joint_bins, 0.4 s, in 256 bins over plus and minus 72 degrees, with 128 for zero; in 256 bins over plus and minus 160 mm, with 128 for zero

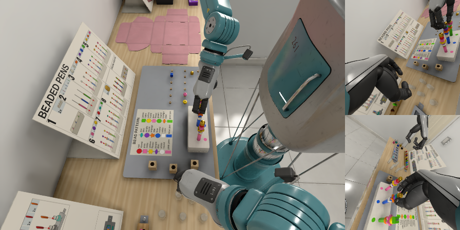R joints 92 22 -105 119 55 -49 45, 360 40 174, -1 -2 -100, 42 91 -2, 19, tips 15 30 124, 24 63 125, 6 64 126. L joints 83 88 -90 130 73 -45 16, 393 311 212, 0 -1 -100, -86 51 0, 13, tips 17 -27 106, 17 -66 107, 6 -44 74. Torso joints 359. Base. Camera 438 398 660, 2 -55 -84, -100 -3 -1

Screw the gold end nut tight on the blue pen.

132 125 125 108 196 141 27 50 128 128 128 128 128 128 128 128 128 128 128 128 128 128 128 128 35 128 128 128 128 128 128 128 128 128 128 128 128 128
